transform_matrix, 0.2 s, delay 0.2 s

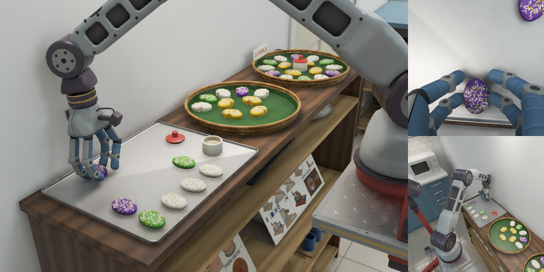R 815 334 24, -13 -1 -99, -11 99 0, 32, tips 18 -23 147, 18 25 146, -18 25 147, -18 -26 146. Camera 139 914 544, 50 -73 -46, -83 -56 -3
matrix: -0.986 -0.105 -0.127 0.815 -0.105 0.994 -0.013 0.334 0.127 0.000 -0.992 0.024; gripper: 0.032; thumb: 0.018 -0.023 0.147; index: 0.018 0.025 0.146; middle: -0.018 0.025 0.147; ring: -0.018 -0.026 0.146

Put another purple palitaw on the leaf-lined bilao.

matrix: -0.986 -0.105 -0.126 0.815 -0.105 0.994 -0.013 0.334 0.127 0.001 -0.992 0.060; gripper: 0.030; thumb: 0.018 -0.024 0.147; index: 0.018 0.023 0.146; middle: -0.018 0.023 0.147; ring: -0.018 -0.023 0.146
